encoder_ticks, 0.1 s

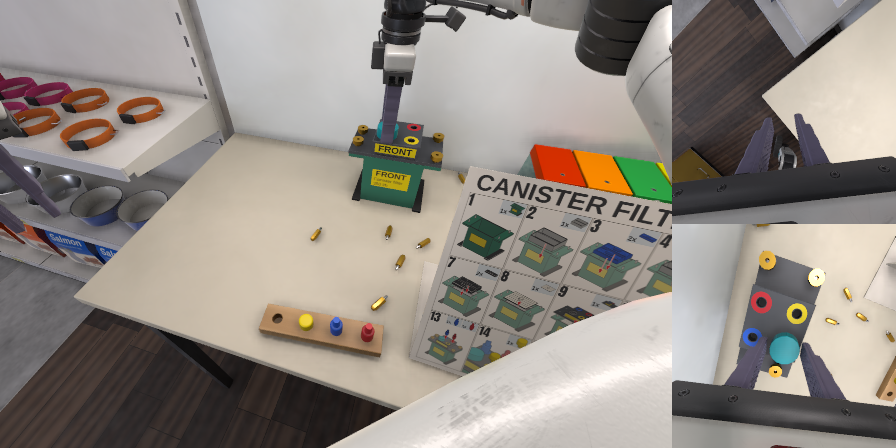R joints 110 31 -121 48 -64 87 131, 609 -345 187, 0 0 -100, -87 49 0, 53. L joints 93 33 -77 61 85 -104 -131, 588 273 198, 0 0 -100, 36 -93 0, 34. Torso joints 394. Base. Head -23 49. Camera 142 -30 511, 61 -26 -75, -39 -92 0
3299,2401,672,2592,1319,3039,3539,53,3107,2420,1167,2742,3019,868,558,34,394,0,0,2048,1788,2601

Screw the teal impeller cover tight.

3305,2404,666,2608,1316,3031,3258,53,3107,2420,1167,2741,3019,868,558,34,394,0,0,2048,1788,2601
